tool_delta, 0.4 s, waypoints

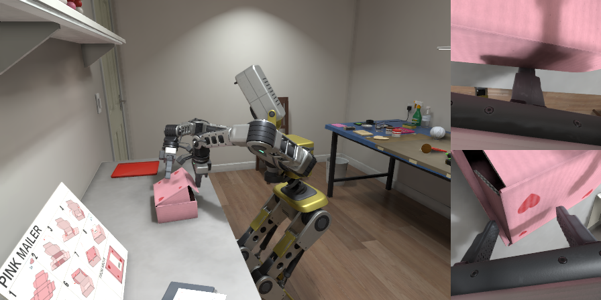R -260 486 1199, -8 85 -52, 24 -49 -84, 83. L -127 502 1158, -15 96 22, -24 -25 94, 0. Base. Camera 1390, -1 29 96, 100 2 0

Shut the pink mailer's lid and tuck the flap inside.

R509488522499505503502 L525500503499504500500 B500500500
